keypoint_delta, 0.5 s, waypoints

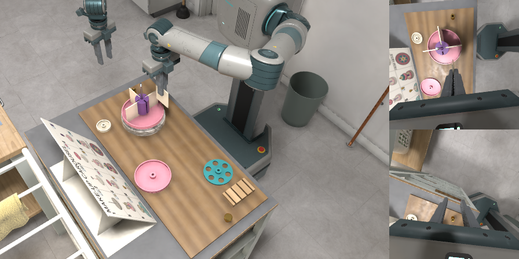R -318 1034 1167, 0 100 0, 59 0 81, 40. L -62 956 916, 0 100 -1, 73 0 69, 3. Base. Camera 1175, 5 79 61, 100 -6 0

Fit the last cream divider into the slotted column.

R500500500 L488494517495501497501501503 B500500500
